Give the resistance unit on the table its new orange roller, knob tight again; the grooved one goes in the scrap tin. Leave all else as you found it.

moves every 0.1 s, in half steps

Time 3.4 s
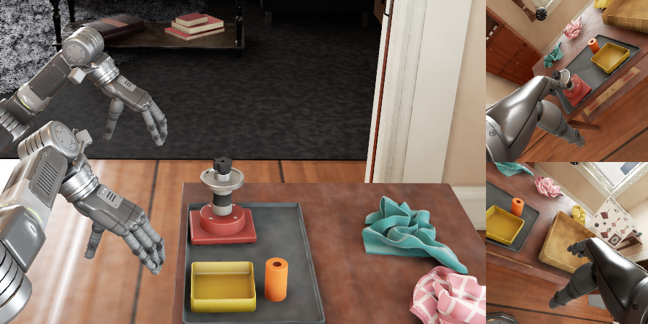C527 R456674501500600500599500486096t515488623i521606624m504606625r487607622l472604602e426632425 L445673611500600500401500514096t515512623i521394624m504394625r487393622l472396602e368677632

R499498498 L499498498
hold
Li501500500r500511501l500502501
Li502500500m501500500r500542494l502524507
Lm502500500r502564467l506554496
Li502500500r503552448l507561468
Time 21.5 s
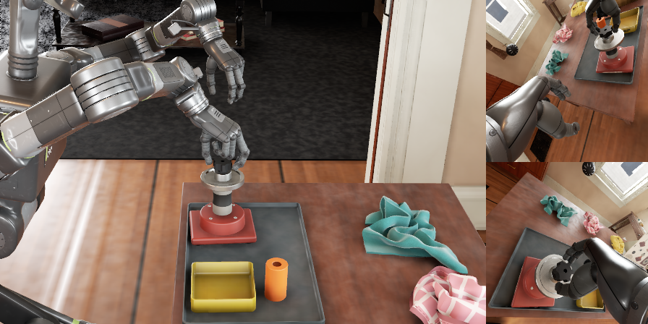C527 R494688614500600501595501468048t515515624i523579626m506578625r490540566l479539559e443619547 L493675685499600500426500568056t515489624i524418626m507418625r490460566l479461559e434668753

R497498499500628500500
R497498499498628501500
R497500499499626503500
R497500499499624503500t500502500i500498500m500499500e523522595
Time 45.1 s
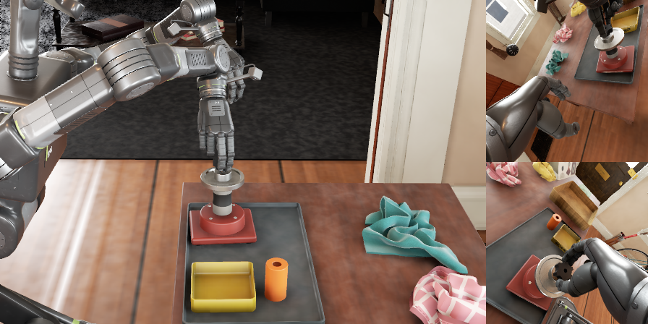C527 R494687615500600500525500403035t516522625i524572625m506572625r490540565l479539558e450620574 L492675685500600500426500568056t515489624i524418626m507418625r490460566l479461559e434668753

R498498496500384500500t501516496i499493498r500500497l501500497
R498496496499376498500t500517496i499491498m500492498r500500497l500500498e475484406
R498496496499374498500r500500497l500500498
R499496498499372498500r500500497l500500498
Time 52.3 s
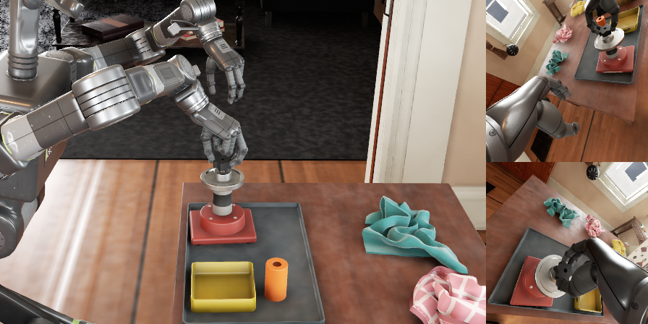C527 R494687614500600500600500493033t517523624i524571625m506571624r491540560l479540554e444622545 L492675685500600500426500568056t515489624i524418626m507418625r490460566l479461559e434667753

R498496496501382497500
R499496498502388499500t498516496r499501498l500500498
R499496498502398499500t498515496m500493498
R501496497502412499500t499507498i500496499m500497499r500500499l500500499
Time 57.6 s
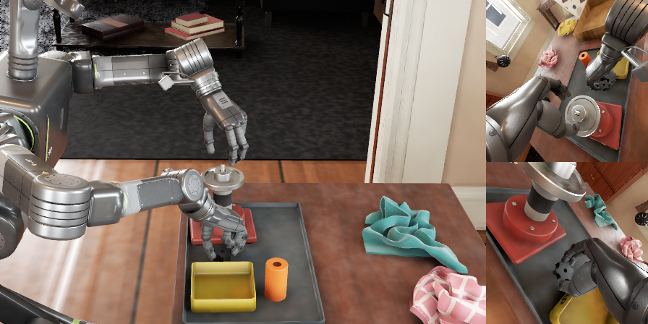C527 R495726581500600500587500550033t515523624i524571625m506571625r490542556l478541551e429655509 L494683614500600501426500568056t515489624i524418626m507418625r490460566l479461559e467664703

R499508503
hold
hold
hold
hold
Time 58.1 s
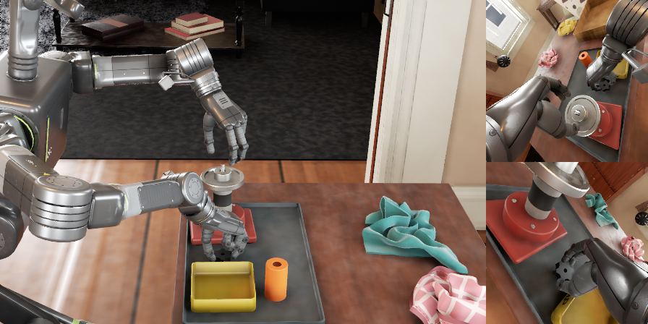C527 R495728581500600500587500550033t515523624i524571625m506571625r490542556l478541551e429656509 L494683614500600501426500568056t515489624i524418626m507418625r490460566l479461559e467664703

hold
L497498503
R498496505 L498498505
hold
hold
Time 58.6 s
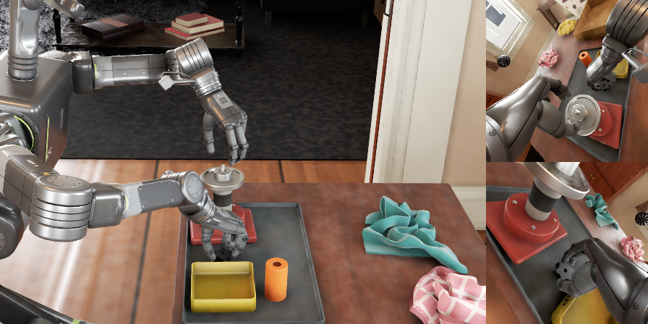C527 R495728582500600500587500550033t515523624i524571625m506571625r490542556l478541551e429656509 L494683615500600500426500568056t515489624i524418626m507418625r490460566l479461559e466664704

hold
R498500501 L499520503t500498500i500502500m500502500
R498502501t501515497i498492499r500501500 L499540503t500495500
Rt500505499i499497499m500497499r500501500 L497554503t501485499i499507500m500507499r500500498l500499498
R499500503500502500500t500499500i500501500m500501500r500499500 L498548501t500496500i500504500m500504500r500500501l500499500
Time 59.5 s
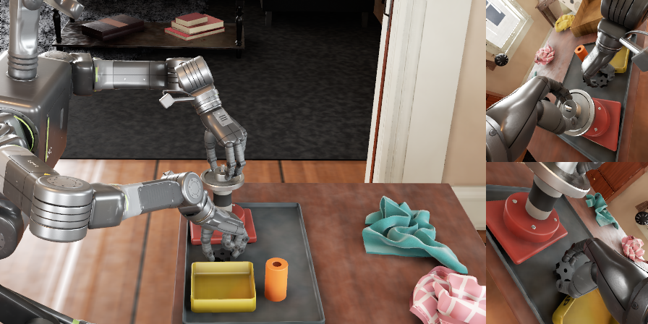C527 R495728582500600500587500549038t515520624i524573625m506574625r490542556l478541551e429656509 L494693615500600500426500568034t515478625i524429626m507429626r490460566l479461560e466671705

R499460498t500489500i500511500m500510500r500498503l501498503 Lt502483495i499507497m499506496r500500497l500500498
R498430494t500489500i500510500m500510500r500499506l501499505 Lt503471489i498513495m499512494l501500497
R498404490t500493500 Lt503470489i498515496m499513495r500500497
R496394486r500500503l500500502e475458491 Lt503469489i498518496m500516495r500500497l501499497
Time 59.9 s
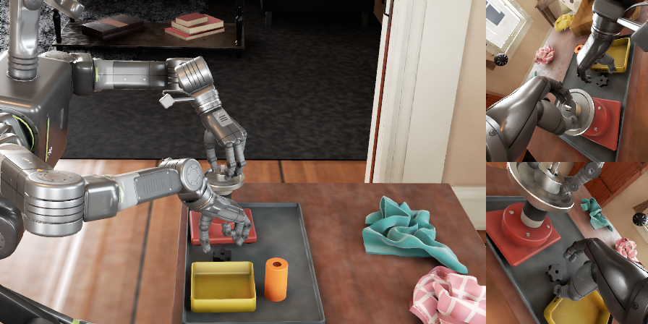C527 R495717580500600500587500549060t515509624i524584625m506585625r490540561l479540555e426652508 L494694615500600501426500568032t516476624i524429625m506429625r490460563l479461557e466671705

R496390486r500500502l500500503e475456493 L498496501r500500497e499496498
R497390488r500500502 Lr500500497l500500498e501494502
R498404490r500500502 Li497517495r500500497l500500498
R499418492r500500502l500500502
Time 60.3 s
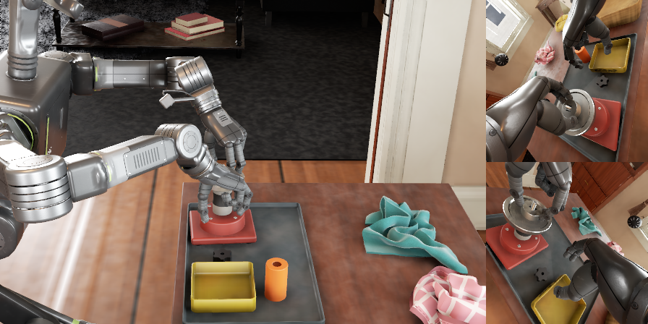C527 R495697578500600500587500549062t515508624i524585625m506585625r490540564l478540558e422645506 L494693615500600500426500568032t516476624i525429626m506429625r490460560l479460554e466670706

R498450494r500500502 Lr500499497l500499498
R497478499
hold
Lr500499499l500499498
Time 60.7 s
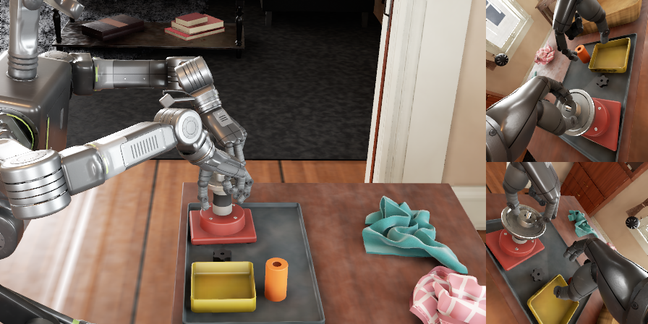C527 R495691577500600500587500549062t515508624i524585625m506585625r490540566l478540559e421643506 L494693615500600500426500568032t515476624i524429625m506429625r490459557l478459551e466670706

hold
hold
Lr499499499
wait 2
L498478501
L498458501
L498434501
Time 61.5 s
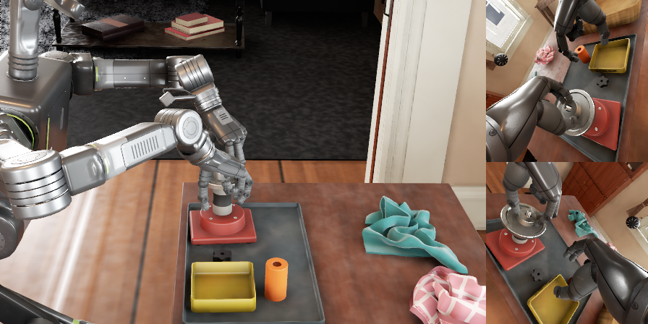C527 R495691577500600500587500549062t515508624i524585625m506585625r490540566l478540559e421644506 L494691615500600501426499568032t516476624i524429626m506429625r490458556l478459551e466669705

L498418505
R496498502 L505420511
L516432523
L534458544
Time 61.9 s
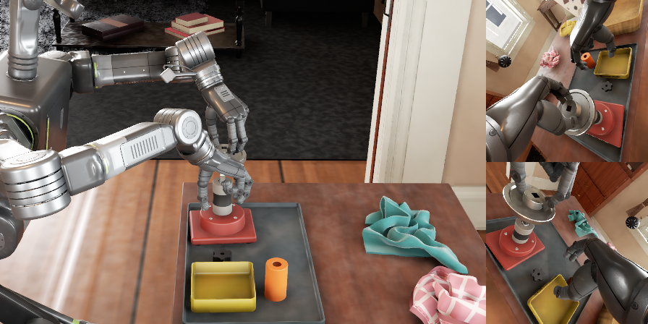C527 R495691577500600500587500549062t515508624i524585625m506585625r490540566l478540559e421644506 L496678616500600501426500568032t516476624i524429626m506429625r490458556l478459551e466662704

R499496507 L550478566
R498486531500508500500 L563490582
R496472562500516500500e535464535 L571492591
R496460593499524498500m501500500e550444557 L575490594e485502546
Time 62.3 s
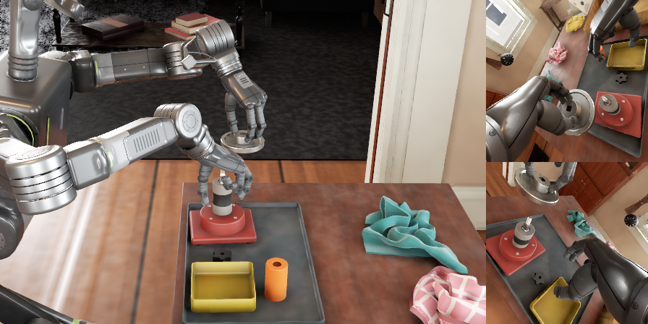C527 R495689582500600500589500545062t515508624i524585625m506585625r490540566l478540559e424641509 L507676630500600501426500568032t516476624i524429626m506429625r490458556l478459551e464663712

R496454608499528498500e558434575 L575490594e484498539
R495450615500530500500e562432589 L574488592e485498532
R494452613500528500500e557436598 L570490588e490500522
R495464600500526500500e548446593 L560492575e493500514
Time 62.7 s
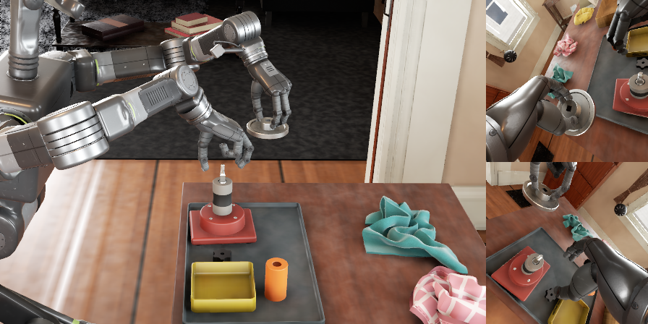C527 R494681603500600500596500527062t515508624i524585625m507585625r490540566l478540559e435628525 L522675648500600500426500568032t516476624i524429626m506429625r490458556l478459551e462663719

R497480580500522500500 L544490557e495494509
R497506549500514500500 L521490530
R495528524 L507492510
R496528506502502499500
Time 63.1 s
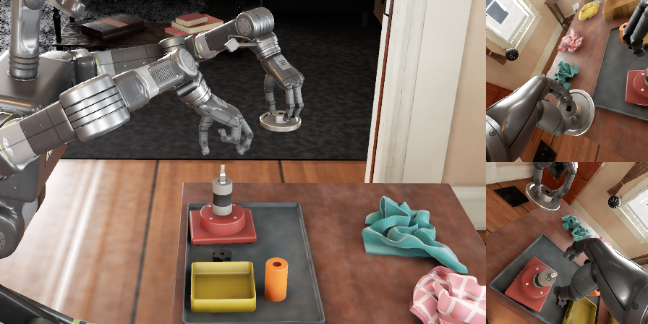C527 R494681615500600499599500517062t515508624i524585625m507585625r490540566l478540559e441623536 L528675656500600500426500568032t516476624i524429626m506429625r490458556l478459551e461662720

hold
R497500499
hold
hold
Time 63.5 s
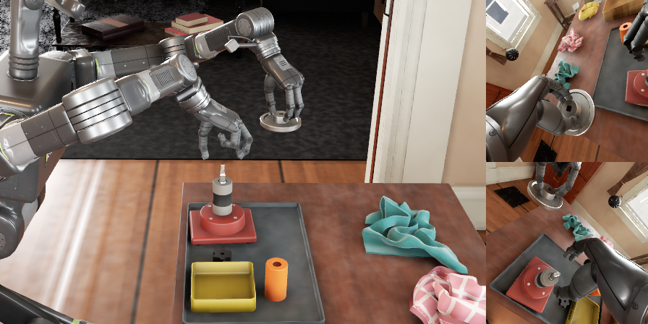C527 R494683615500600500599500517062t515508624i524585625m507585625r490540566l478540559e441624536 L528675656500600500426500568032t516476624i524429626m506429625r490458556l478459551e461662720

hold
hold
R498496494 L496492495
hold
hold
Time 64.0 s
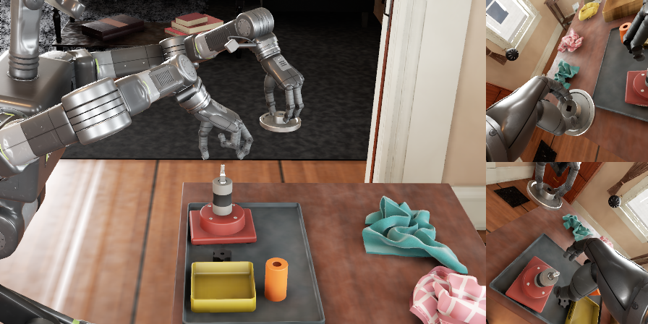C527 R494683614500600500599500517062t515508624i524585625m507585625r490540566l478540559e441624536 L528675655500600500426500568032t516476624i524429626m506429625r490458556l478459551e461662720

hold
R497498499
L497492499t501469489r500499500
R497512499
R497536499
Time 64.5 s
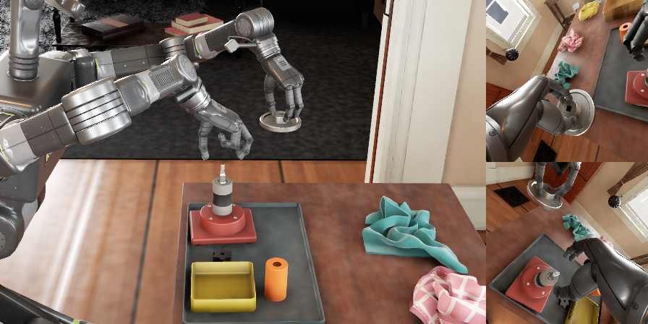C527 R494683614500600500599500517062t515508624i524585625m507585625r490540566l478540559e441624536 L528675655500600500426500568032t515476624i524429626m506429625r490457556l478459551e461662720

R497560499t500501500i500499500
R498572501t500506500i499496500m500497500r500500499l501500499
R496568502t500502500i500497500m500498500r500500501l501499500
R496556500t500506500i500493500m500493500e516522506
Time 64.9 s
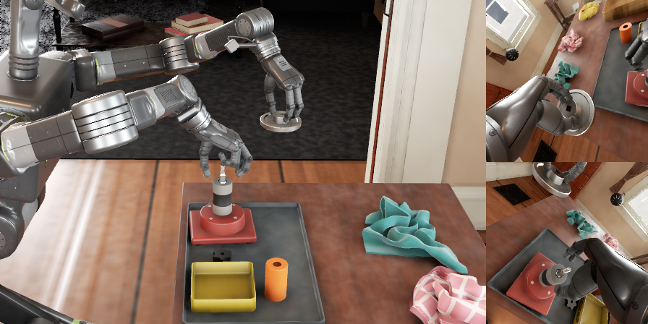C527 R494696615500600500599500517056t515512625i524582625m507584625r490540566l479539559e445630536 L529675655500600500426500568032t515476624i524429626m506429625r490457556l478459551e461662720

R496538500t500510500i500489500m500489500r500500501
R497518499t500511500i500488500m500488500
Rt500511500i500490500m500488500
Rt500499500i500499500m499500500
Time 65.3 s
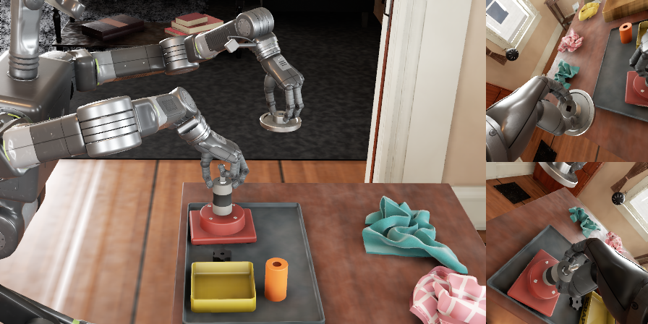C527 R494701615500600500599500517039t515518625i524573626m507573626r490540566l479539560e446631537 L528675655500600500426500568032t515476624i524429626m506429625r490457556l478459551e461662720

Rt501507498i499497499m499498499r500500499l500501499
Rt501516496i499494498m499495497r500500497l500500498
Rt502521495i499490498m500491497l501500497 Lt503469489m499516494
R497494499t502519496r500500497l501500497
R497476499t502520496i499488498m500490498r500500497
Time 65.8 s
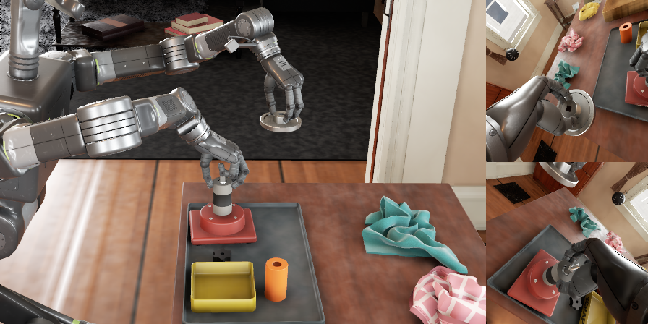C527 R494701614500600500599500517037t515520624i524573625m506573625r490540563l479539557e446632537 L528675655500600500426500568032t515476624i524429626m506429625r490457556l478459551e461662720

R497454499r500500497l500500497
R497428499r500500497
R497414499
R497402499m500491497r500501497l500501498
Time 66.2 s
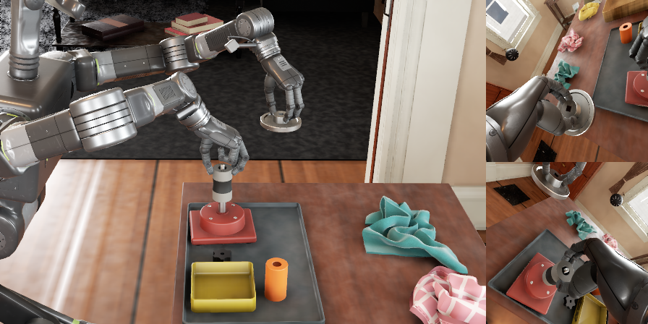C527 R494690614500600500599500517037t515520624i524572626m506572625r490540560l479539554e443627536 L528675655500600500426500568032t515476624i524429626m506429625r490457556l478459551e461662720

R497404499e476460506
R497404499
R497408499r500501498l500501499
R497420488500502500500
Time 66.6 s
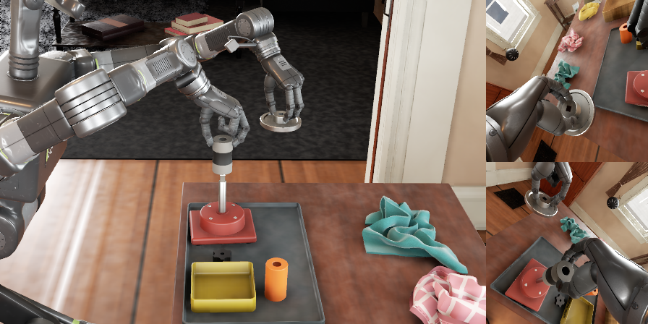C527 R494672614500600500599500517037t515520624i524572626m506572625r490541558l479540552e438620536 L528675655500600500426500568032t515476624i524429626m506429625r490457556l478459551e461662720

R496442471500506500500
R496474445500512500500r499501499l500501499
R496502424500516500500
R495524402500518500500
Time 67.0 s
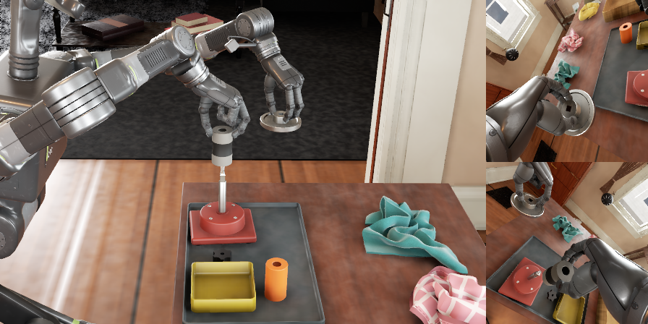C527 R494666606500600500599500510037t515520624i524572626m506572625r490542556l478542551e434620531 L528675655500600500426500568032t515476624i524429626m506429625r490457556l478459551e461662720

R496530389500522500500e460530432
R495534380498524501500e454530433
R495532380498524501500e453534435
R496534382498524501500e454542437
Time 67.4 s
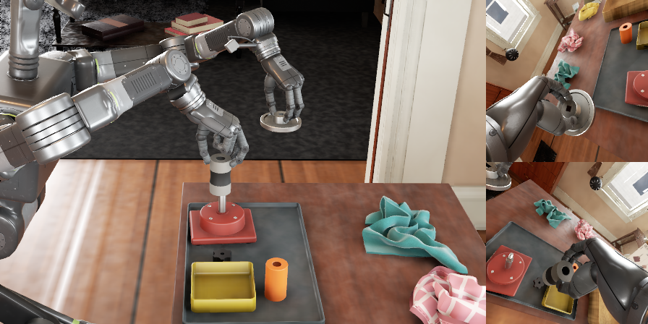C527 R494673583500600500600500495037t515520624i524572626m506572625r490542556l478542551e425626518 L528675655500600500426500568032t515476624i524429626m506429625r490457556l478459551e461662720

R497540386500524500500e457546444
R497554395499522498500e458550448
R498570408499518498500e464550457
R496588428498514501500
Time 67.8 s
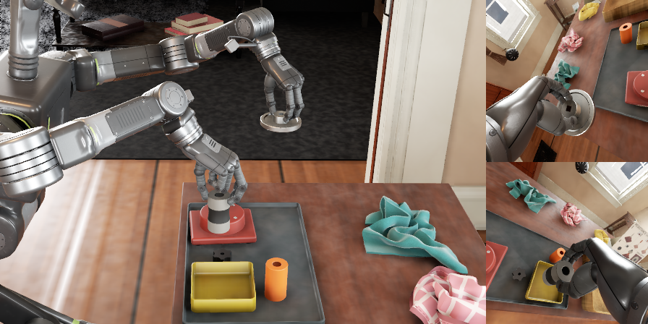C527 R494683563500600500598500481037t515520624i524572626m506572625r490542556l478542551e416635507 L528675655500600500426500568032t515476624i524429626m506429625r490457556l478459551e461662720

R496600450498510501500
R498590475
R498570490
R497538499
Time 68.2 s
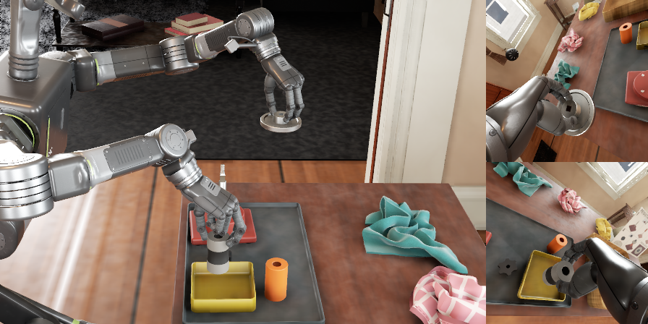C527 R494701556500600500597500477037t515520624i524572626m506572625r490542556l478542551e415644503 L529675655500600500426500568032t515476624i524429626m506429625r490457556l478459551e461662720

hold
R496498502
hold
hold
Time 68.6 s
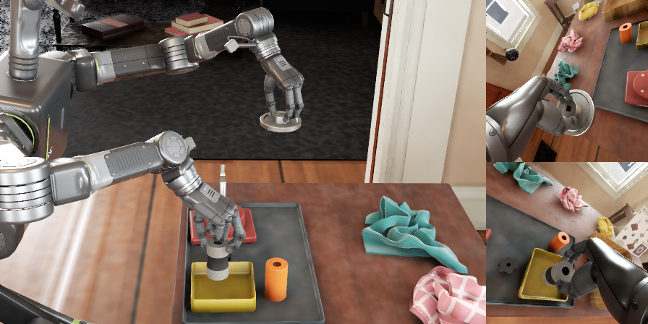C527 R493704556500600500597500477037t515520624i524572626m506572625r489542556l478542551e415645503 L528675655500600500426500568032t515476624i524429626m506429625r490457556l478459551e461662720

hold
hold
R497494503
hold
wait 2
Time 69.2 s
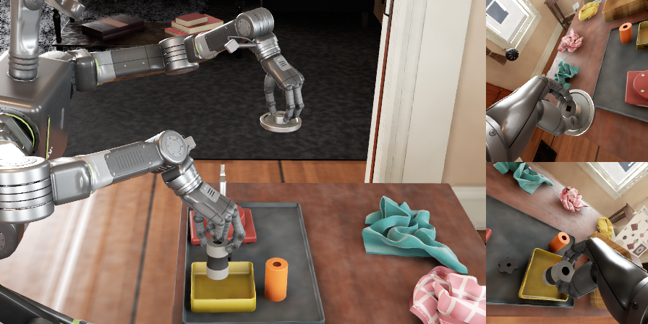C527 R493703556500600500597500477037t515520624i524572626m506572625r489542556l478542551e415644503 L528675655500600500426500568032t515476624i524429626m506429625r490457556l478459551e461662720

R499514503
R498532501
R498544501e513508505
R498540501
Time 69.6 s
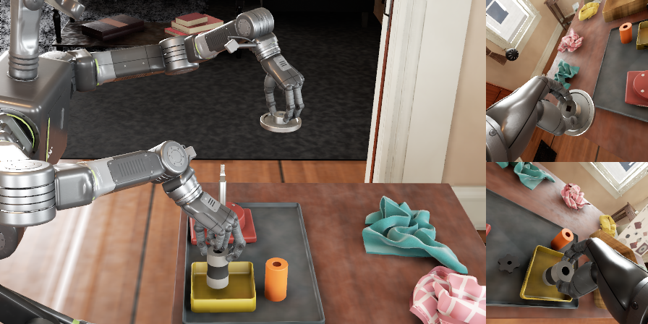C527 R494710556500600500597500477037t515520624i524572626m506572625r490542556l478542551e417646503 L528675655500600501426500568032t515476624i524429626m506429625r490457556l478459551e461662720

R496530502
R496522502
R496510502
R498502501500502500500t501515497i498491498m500493498r500501500
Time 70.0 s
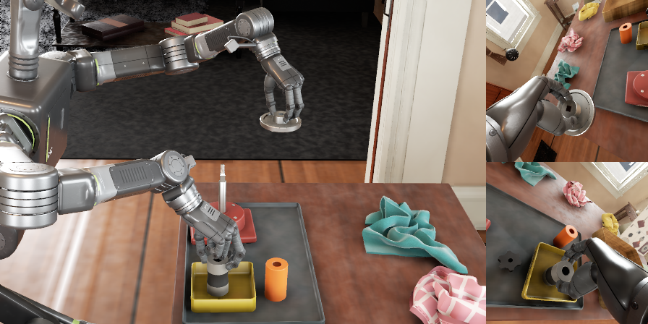C527 R494714556500600500597500476037t515520624i524572626m506572625r490542556l478542551e418647504 L528675655500600500426500568032t515476624i524429626m506429625r490457556l478459551e461662720

Rt500505499i499497499m500498499r500501500
Rt500499500i500501500m500501500r500499500
Rt500499500i501502500m500502500r500499500
Rt500499500i501502500m500502500
R496496502t500498500i500503500m500503500
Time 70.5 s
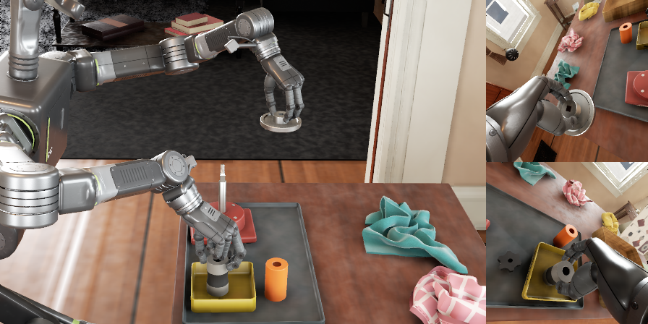C527 R494714556500600500597500476042t514517624i525574625m506574625r490542556l478542551e418647504 L528675655500600500426500568032t515476624i524429626m506429625r490457556l478459551e461662720

R496490502t501495500i500506500m500506500r500500501l500499501
R498474501t501490500i499511500m500510500r500498503
R501456502t501490500i499511500m500511500r500499506l501498505
R517440499l501499504
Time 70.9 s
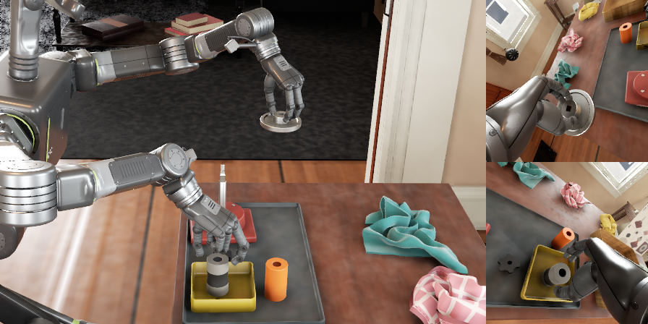C527 R494709556500600500597500476063t515507624i524585625m506585625r490540560l478540554e417646504 L528675655500600500426500568032t515476624i524429626m506429625r490457556l478459551e461662720

R535436496t500497500r500500503l501498504
R569452493r500500502l501499503
R595478488500502500500r500500502e552480536
R610494488t500501500r500500502e565486546
